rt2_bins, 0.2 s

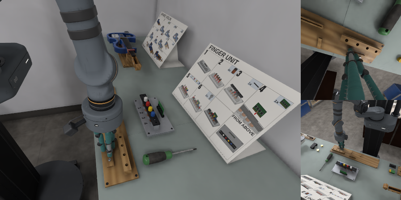R 403 -223 29, -1 0 -100, 91 -41 -1, 20. Base. Camera 405 -547 493, 29 73 -62, 95 -30 8

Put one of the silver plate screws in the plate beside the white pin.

0 128 128 128 128 128 128 255 128 128 128
